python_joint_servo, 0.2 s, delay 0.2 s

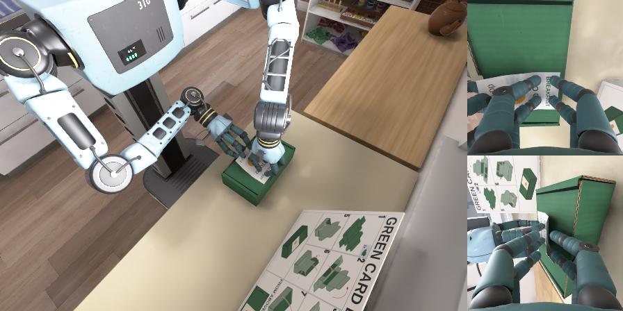R joints 43 16 -97 112 -22 -97 -86, 422 21 845, 89 1 -45, -45 0 -89, 13, tips 19 -15 131, 19 15 131, -19 17 131, -19 -15 131. L joints 93 11 -117 77 98 -64 -115, 503 29 826, 4 0 -100, 100 1 4, 11, tips 18 14 131, 19 -14 131, -19 -14 131, -19 13 131. Torso joints 681. Base. Camera 660 -281 1443, -36 39 -85, 78 62 -5
right.servo_j([0.748, 0.280, -1.695, 1.947, -0.391, -1.693, -1.499])
right.gripper.move(0.013)
right.move_thumb(0.019, -0.015, 0.131)
right.move_index(0.019, 0.015, 0.131)
right.move_middle(-0.019, 0.017, 0.131)
right.move_ring(-0.019, -0.015, 0.131)
left.servo_j([1.629, 0.191, -2.049, 1.347, 1.702, -1.112, -2.008])
left.gripper.move(0.011)
left.move_thumb(0.018, 0.014, 0.131)
left.move_index(0.019, -0.014, 0.131)
left.move_middle(-0.019, -0.014, 0.131)
left.move_ring(-0.019, 0.013, 0.131)
torso.move(0.681)
base.move(0.000, 0.000, 0.000)

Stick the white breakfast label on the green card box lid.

right.servo_j([0.747, 0.281, -1.695, 1.957, -0.389, -1.695, -1.502])
right.move_middle(-0.019, 0.012, 0.130)
left.servo_j([1.609, 0.183, -2.056, 1.328, 1.701, -1.103, -2.016])
left.gripper.move(0.018)
left.move_thumb(0.018, 0.015, 0.132)
left.move_index(0.019, -0.019, 0.132)
left.move_middle(-0.019, -0.019, 0.133)
left.move_ring(-0.019, 0.017, 0.133)
torso.move(0.680)
